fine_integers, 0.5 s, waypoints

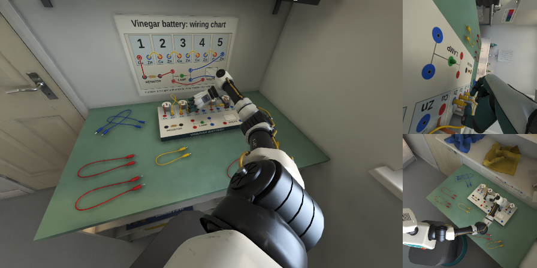R 508 -532 930, 77 14 -62, -17 98 0, 12, tips 18 28 106, 17 66 108, 7 43 74, -10 41 64, -22 40 58. Base. Head -50 45. Camera 75 -69 1403, 40 -54 -74, -77 -64 5
50845,-53179,93048,-1938,22293,974,1150,1753,2797,10622,1731,6590,10807,657,4305,7397,-1000,4101,6393,-2151,3987,5809,0,0,0,-8813,7848

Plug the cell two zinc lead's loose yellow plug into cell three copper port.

50782,-53257,97356,-1943,22292,973,5506,1587,-291,12428,1502,9549,12576,657,4311,7414,-998,4007,6575,-2137,3887,5928,0,1,-3,-8805,7848
